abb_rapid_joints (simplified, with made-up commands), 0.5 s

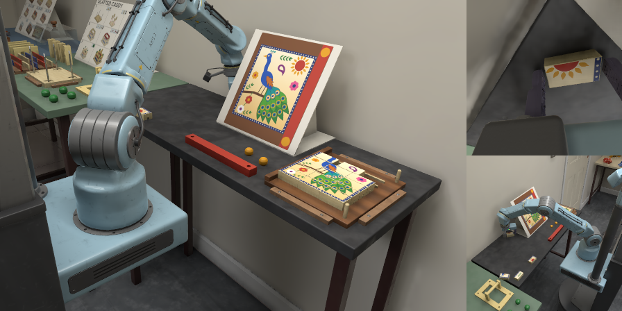R joints -38 49 -25 78 -2 62 37, 639 225 23, 11 -10 -99, -65 -76 1, 64. Torso joints 424. Base. Camera -249 -681 443, 63 64 -45, 73 -68 4
MoveAbsJ [-37.8,49.0,-25.4,78.1,-2.4,61.9,36.7], v10, fine, tool0;
g_MoveTo 64.0;
Set_torso [424.3];
Set_base [0.0,0.0,0.0];

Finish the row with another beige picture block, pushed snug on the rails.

MoveAbsJ [-37.8,49.1,-25.4,78.1,-2.3,61.9,36.8], v10, fine, tool0;
g_MoveTo 25.2;
Set_base [0.0,0.2,0.0];
